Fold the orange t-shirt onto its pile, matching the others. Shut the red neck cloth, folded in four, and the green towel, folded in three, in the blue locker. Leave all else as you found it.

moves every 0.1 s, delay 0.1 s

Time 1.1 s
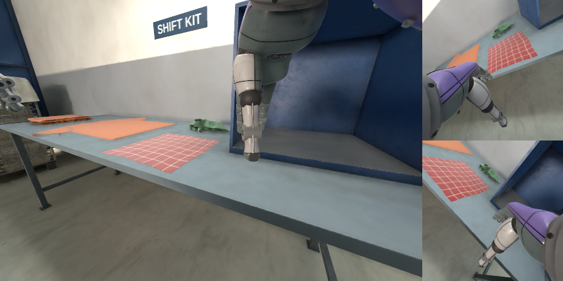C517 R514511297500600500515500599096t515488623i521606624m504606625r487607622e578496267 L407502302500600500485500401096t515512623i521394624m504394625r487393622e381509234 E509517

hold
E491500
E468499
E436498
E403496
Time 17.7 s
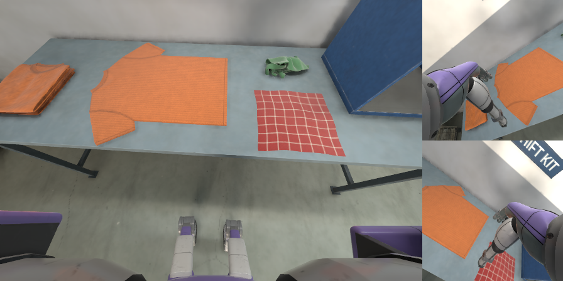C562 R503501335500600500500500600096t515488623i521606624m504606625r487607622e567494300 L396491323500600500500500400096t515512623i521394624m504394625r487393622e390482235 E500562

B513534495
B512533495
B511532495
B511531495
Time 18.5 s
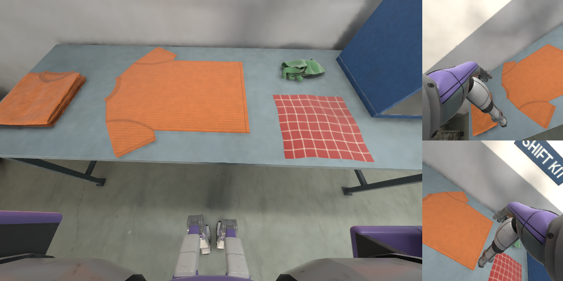C562 R503501335500600500500500600096t515488623i521606624m504606625r487607622e567494300 L396491323500600500500500400096t515512623i521394624m504394625r487393622e389482235 E500562

B509526496
B509525496
B509524496
B508522497
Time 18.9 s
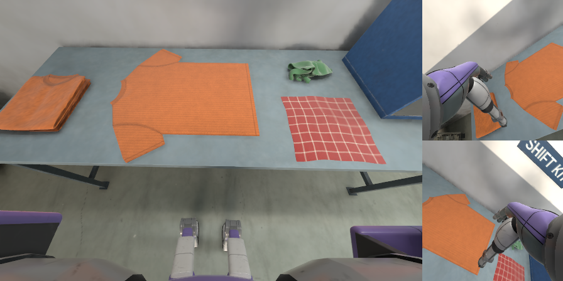C562 R503501335500600500500500600096t515488623i521606624m504606625r487607622e567494300 L396491323500600500500500400096t515512623i521394624m504394625r487393622e389482236 E500562

B508521497
B508520497
B507519497
B506518497
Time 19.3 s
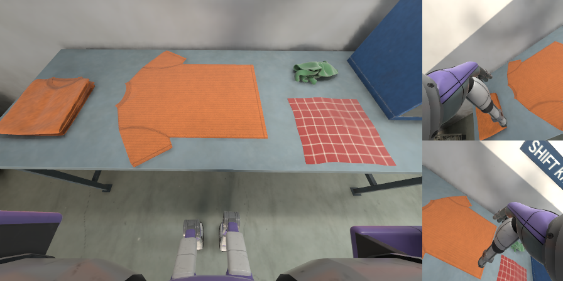C562 R503501335500600500500500600096t515488623i521606624m504606625r487607622e567494300 L396491323500600500500500400096t515512623i521394624m504394625r487393622e389482236 E500562

B506516497
B506515497
B505514498
B504512498
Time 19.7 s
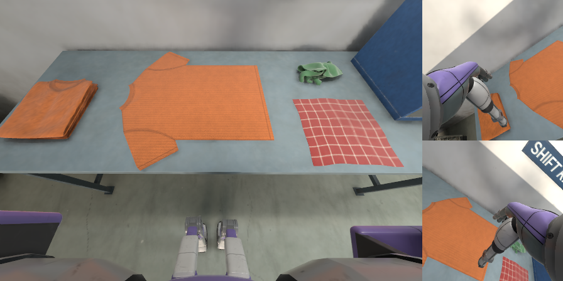C562 R503501335500600500500500600096t515488623i521606624m504606625r487607622e566494300 L396491323500600500500500400096t515512623i521394624m504394625r487393622e388482236 E500562

B504511498
B504510498
B503509499
B502507499
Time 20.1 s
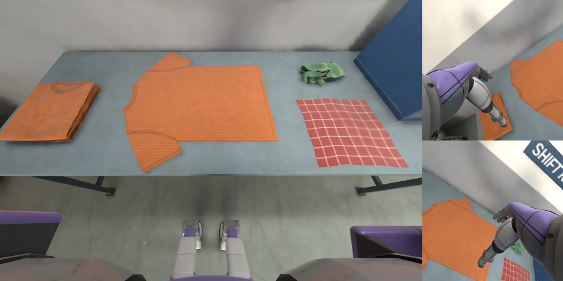C562 R503501335500600500500500600096t515488623i521606624m504606625r487607622e566494301 L396491323500600500500500400096t515512623i521394624m504394625r487393622e388482236 E500562

B502505499
B502504499
B501503500
hold
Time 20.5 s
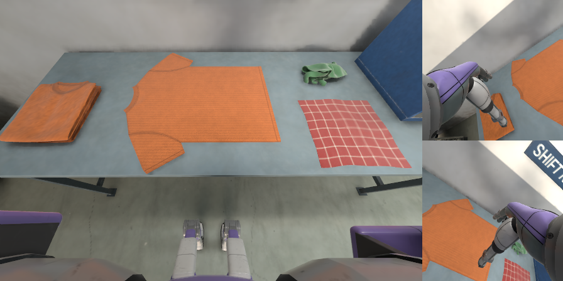C562 R503501335500600500500500600096t515488623i521606624m504606625r487607622e566494301 L396491323500600500500500400096t515512623i521394624m504394625r487393622e388482236 E500562

hold
hold
hold
hold
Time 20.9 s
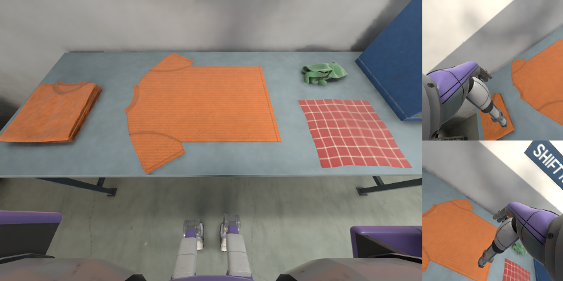C562 R503501335500600500500500600096t515488623i521606624m504606625r487607622e565494301 L396491323500600500500500400096t515512623i521394624m504394625r487393622e388482236 E500562

hold
hold
hold
R508509500t500503501i500497501m500497500r500497500e512502498 L503510501t500497501i500503501m500503500r500503500
R517519500t500508501i500492501m500491500r500491500e525504495 L506521502t500492501i500508501m500509500r500509500
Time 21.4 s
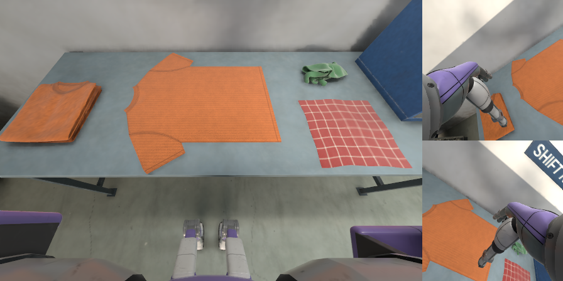C562 R503501335500600500500500600096t515488623i521606624m504606625r487607622e566494301 L396491323500600500500500400096t515512623i521394624m504394625r487393622e388482236 E500562

R526529500t500511501i500489501m500488500r500488500e539506490 L510532502t500488501i500511501m500512500r500512500
R533536499t500512500i500488500m500488500r500488500e546505484 L513540502t500489500i500512500m500512500r500512500
R535539498t500511500i500489500m500488500r500488500e546505480 L514544502t500489500i500511500m500512500r500512500
R534541498t500512500i500489500m500488500r500488500e542514482 L514546501t500488500i500511500m500512500r500512500
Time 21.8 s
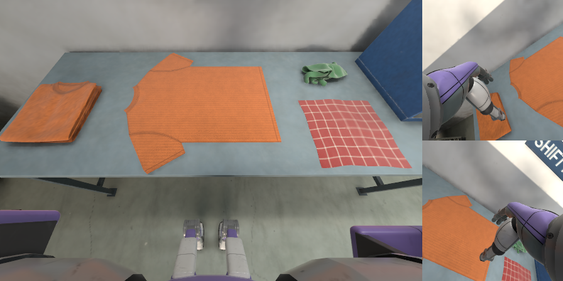C562 R513513335500600500500500600080t515499624i521594626m504595625r488595622e581496296 L400504324500600500500500400080t515501624i521406626m504405625r488405622e383490235 E500562

R532539498t500514500i500488500m500488500r500488500e537520484 L514543500t500486500i500512500m500512500r500512500
R532540499t500502500i500498500m500497500r500495500 L514544500t500498500i500502500m500503500r500505500
R531539499t500512499i500495499m500497499r500495500 L514544499t500489499i500506499m500503499r500505500
R529540498t499500500i500498500m500498500r500498500 L514544498t499500500i500502500m500502500r500502500
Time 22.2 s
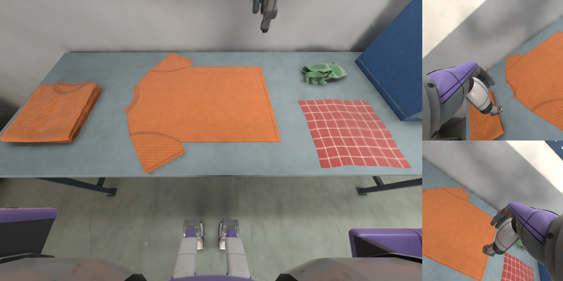C562 R528531334500600500500500600054t515513624i521581626m504581625r488581622e598504289 L406524324500600500500500400054t515487624i521419626m504419625r488419622e379502235 E500562

R528540497t500504500i500495500m500495500r500496500 L514544497t500496500i500505500m500505500r500504500
R526538498i500497500 L514542497t500499500
R525539498t501516498i500492499m500497499 L514543496t501484498i500508499m500503499
R524540497t500501500i500499500m500499500 L514544495t500499500i500501500m500501500
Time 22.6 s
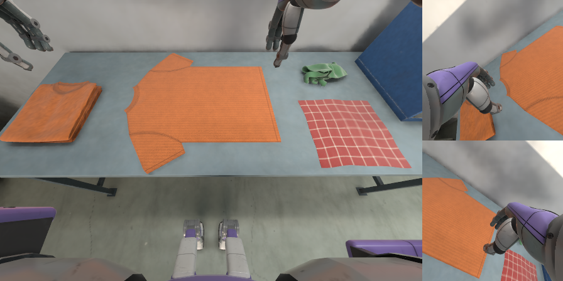C562 R540548333500600500500500600047t515516624i521578625m504578625r488578622e609515281 L412543323500600500500500400047t515485624i521422625m504422625r488422622e376516236 E500562

R522539497t501508499i500495500m500496500 L514542495t501492499i500505500m500504500
R522540496t500493501i500503501m500500501 L514543494t500507501i500497501m500500501
R520539496 L514543494500499500500i500498500
R518538496i500503500 L514541494e503520496
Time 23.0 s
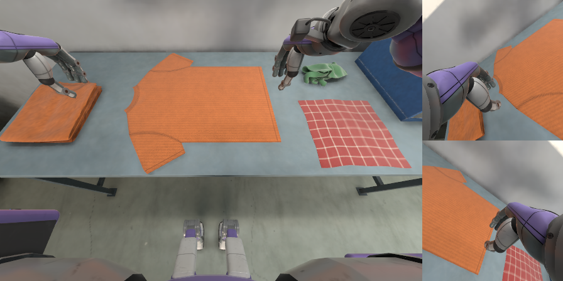C562 R550565332500600500500500600037t515523624i521573625m504575625r488577622e617524271 L418562321500600500500500400036t515477624i521427625m504425625r488423622e377534237 E500562

R517538496 L514540492
R516538495 L515540489
R515538495 L516541486
R515538495 L517541483
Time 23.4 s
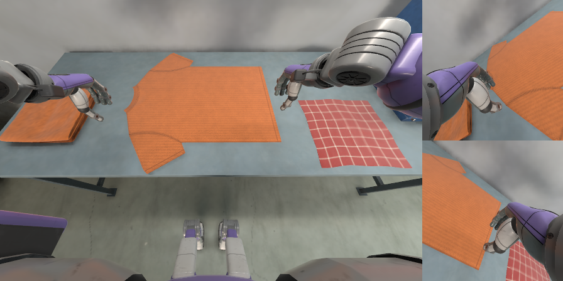C562 R557581330500600500500500600044t515517625i521576625m504577626r488577622e621529263 L424579317500600500501500400044t515483624i521424625m504423626r488423622e378543234 E500562

R515538495 L518541480
R514538495 L518540477
R512537495 L518539475
R511537495e501506496 L519538474
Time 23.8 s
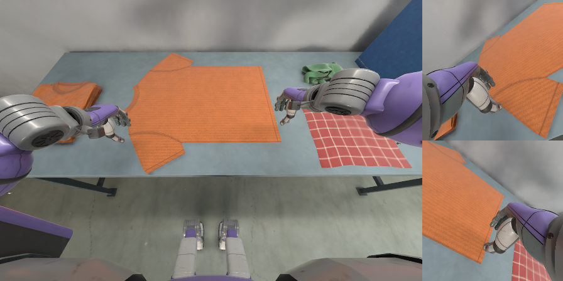C562 R563598328500600500500500600044t515517625i521576625m504577626r488577622e623534258 L432597309500600500501500400044t515483624i521424625m504423626r488423622e382555227 E500562

R510538495 L520540472
R509535496 L519537473
R506529496 L515530477
R504521496500499500500 L511522483
